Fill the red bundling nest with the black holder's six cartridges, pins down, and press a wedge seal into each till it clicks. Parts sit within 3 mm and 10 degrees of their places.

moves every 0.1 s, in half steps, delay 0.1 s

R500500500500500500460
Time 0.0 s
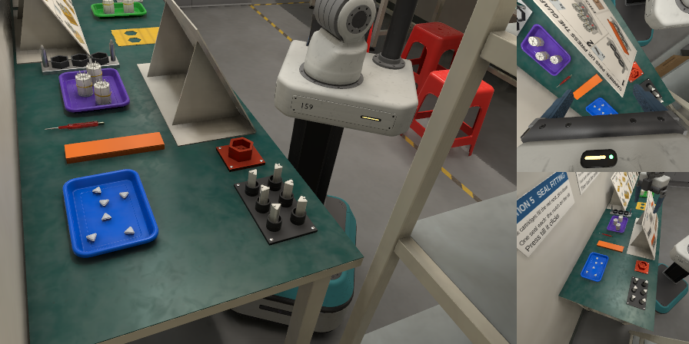C538 R469563470501600500598499479110e550478507

R511502488500502500460
R529506473500504500460
R551510452500510500460
R568516435500520500460
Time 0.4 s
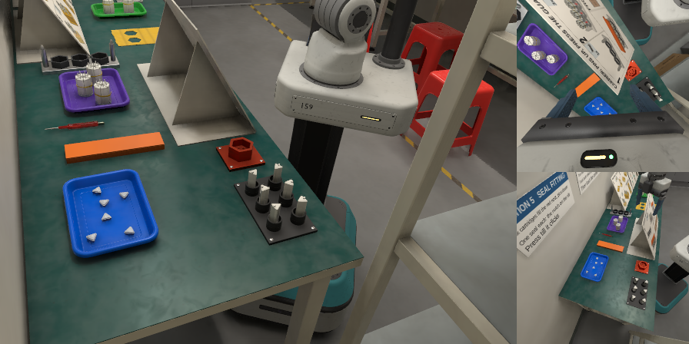C538 R474564466501600500597499476093e551478507

R576522426500530500460
R577528427499536498460
R574540430497538500460
R571550432497538500462
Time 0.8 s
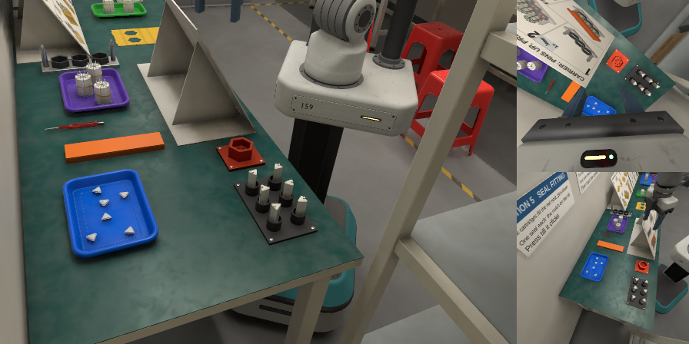C538 R488568453500600501591500458062e555477508

R568560435499536498500
R563570439499538498500
R559576445499538498500
R556580448499538498500
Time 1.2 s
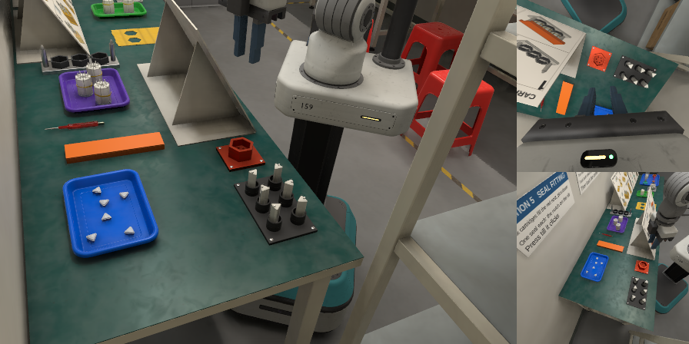C538 R503581439500600500575500434026e552478503

R554584449497538500500
R553588451497538500500
R549588456499534498500
R543590461500528500500
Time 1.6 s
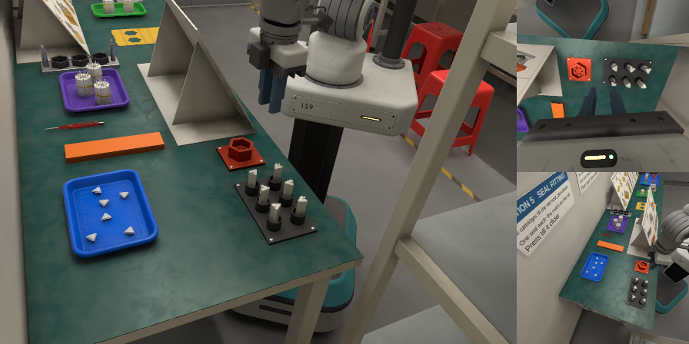C538 R516602427500600500551500414024e547480490

R530580470500518500500
R519562482499508498500
R508536494
R503514500
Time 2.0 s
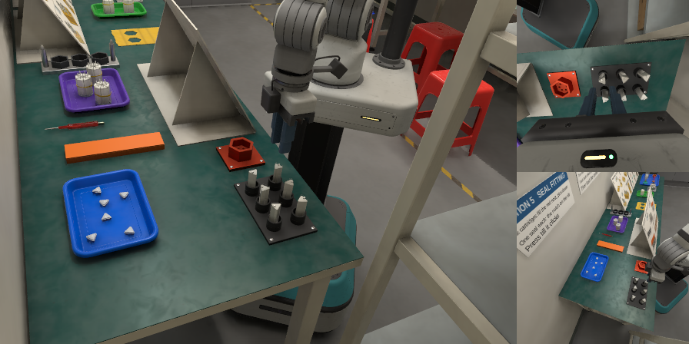C538 R522617421500600501541501409024e543485475

hold
hold
R499502498
R500514500
R498528501
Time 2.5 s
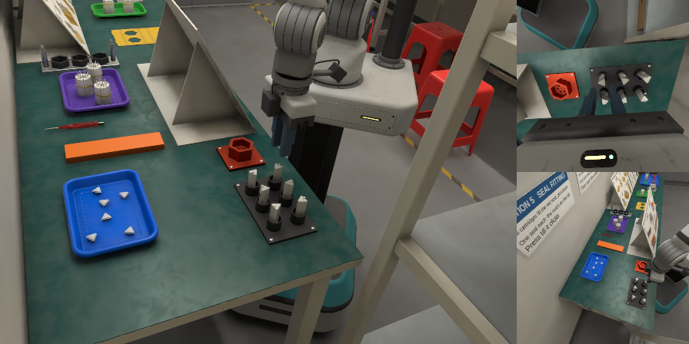C538 R522618421500600500541500409024e543485474

R500538503498502501500
R500540503
R500532503500500500500
R500522503
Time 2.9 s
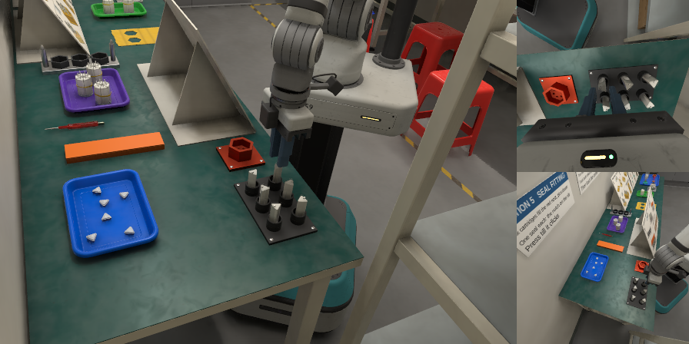C538 R522625422500600500540500408024e541488468

R500512503
hold
hold
hold
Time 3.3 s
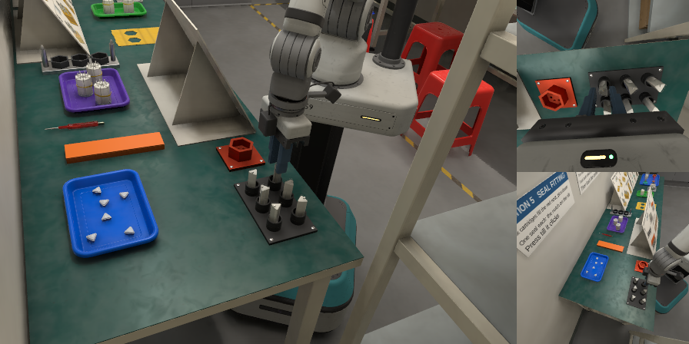C538 R522629422500600500540500409024e539490466

R500498500500500500489
hold
hold
R500500500500500500496
hold
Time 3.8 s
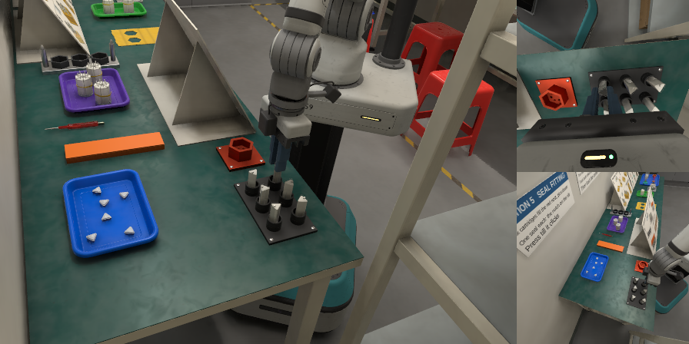C538 R522628422500600500540500409015e539490466

hold
R500488500
R500468500
R500450503500494500500
R495442507500484500500
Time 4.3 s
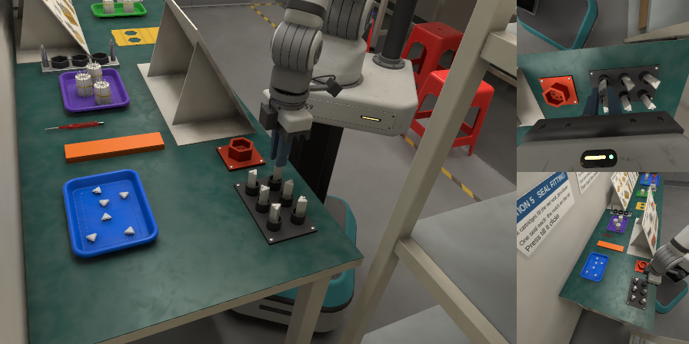C538 R522625422500600500540500409015e541488469

R490448513500476500500
R485462520500470500500
R482476523501468502500
R481486527501466502500
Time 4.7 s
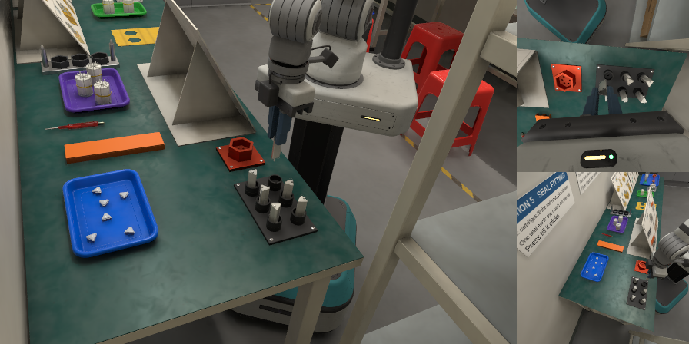C538 R519614426500600499558500418015e544484479

R479492528502466499500
R478498529502466499500
R478500529501466502500
R479500531501466502500
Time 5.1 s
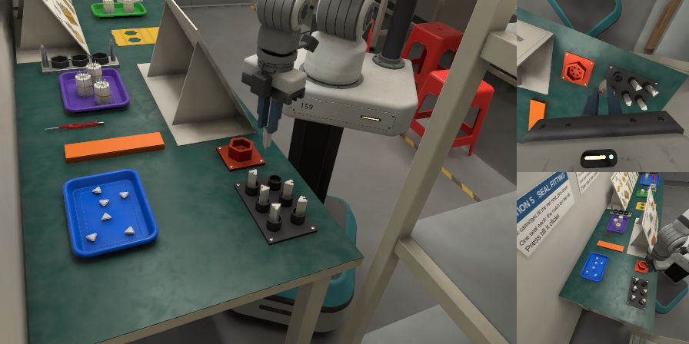C538 R515613431501600500575500434015e543482483

R479500531500466500500
R478500529500466500500
R478500529500466500500
R479500531501466502500
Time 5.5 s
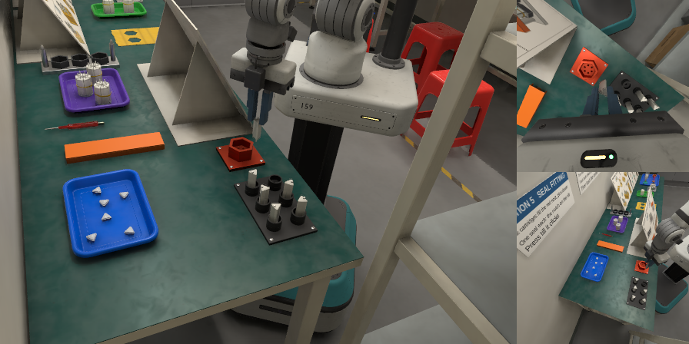C538 R510613438500600500591500458015e542482486

R477500532501466502500
R476500531500466500500
R476500531500470500500
R477500532501480502500
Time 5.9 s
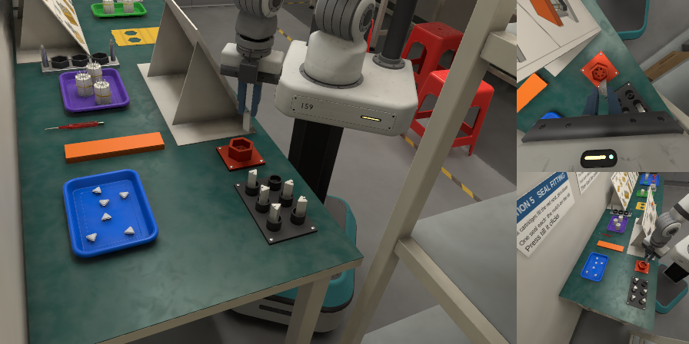C538 R505613444500600500598500480015e541481489

R482500525501490502500
R492500512500496500500
hold
hold
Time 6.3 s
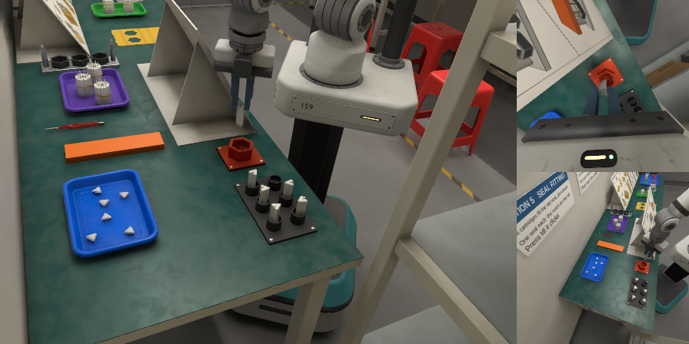C538 R502613449500600500599500490015e540481491

R502516499
R502534499
R500540497
R502538499
